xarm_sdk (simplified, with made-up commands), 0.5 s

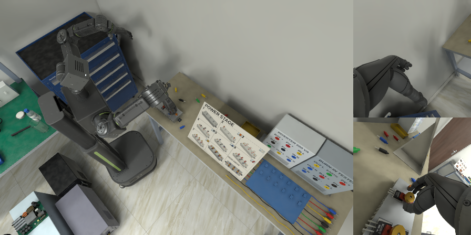R 467 -180 70, 0 0 -100, 11 -99 0, 34, tips 13 16 104, 17 63 105, 4 63 105, -11 63 102, -23 65 92. L 448 331 312, 0 0 -100, -100 0 0, 81, tips 13 10 103, 18 -89 104, 3 -90 105, -11 -90 102, -24 -88 86. Base. Camera 173 -792 1211, 22 42 -88, 82 -56 -7
right.set_servo_cartesian([466.5, -180.1, 70.4, 179.8, 0.1, 6.5])
right.set_gripper_position(361)
right.move_thumb(12.5, 16.2, 104.0)
right.move_index(17.5, 63.1, 105.3)
right.move_middle(3.7, 63.0, 105.3)
right.move_ring(-10.6, 63.1, 102.3)
right.move_little(-23.2, 64.9, 91.6)
left.set_servo_cartesian([448.4, 331.4, 312.1, 179.8, -0.1, -90.0])
left.set_gripper_position(850)
left.move_thumb(12.6, 10.4, 103.3)
left.move_index(17.7, -89.1, 104.2)
left.move_middle(3.4, -89.5, 105.2)
left.move_ring(-10.5, -90.1, 102.1)
left.move_little(-23.7, -87.9, 85.7)
base.move(0.0, 0.0, 0.0)

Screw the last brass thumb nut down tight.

right.set_servo_cartesian([465.5, -179.5, 70.8, 180.4, 0.0, 67.6])
right.move_thumb(12.8, 16.1, 104.0)
right.move_index(17.5, 63.8, 105.3)
right.move_ring(-10.6, 63.2, 102.3)
right.move_little(-23.2, 64.6, 91.6)
left.set_servo_cartesian([448.2, 331.2, 312.2, 179.9, -0.1, -90.0])
